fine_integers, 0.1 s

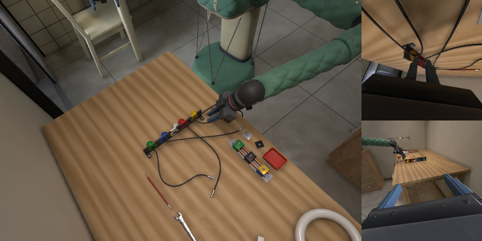R 681 -247 948, 35 92 -16, 93 -32 18, 110. L 725 555 823, 49 -45 -74, 70 71 4, 20. Camera 1080 892 1642, -27 -43 -86, -74 66 -10
68059,-24651,94799,-15310,-12861,-14889,11000,72468,55488,82290,9446,22436,-3145,1996

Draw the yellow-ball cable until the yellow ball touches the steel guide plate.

67993,-24623,94850,-15308,-12848,-14904,11000,70390,56059,86728,9637,22192,-2488,1997
